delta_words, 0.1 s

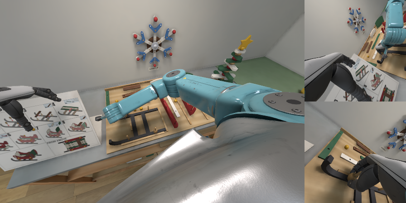R -167 548 322, 0 100 0, 4 0 100, 17, tips 16 30 124, 24 63 125, 6 60 124. L -374 298 187, 1 100 0, -18 0 -98, 96, tips 15 12 123, 21 -106 124, 4 -106 125. Base. Head -35 52. Camera 593, 0 79 62, 100 0 0

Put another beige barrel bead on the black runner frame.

R up 1 close 1t500499500i500499500m500499500 L right 0 B500500500
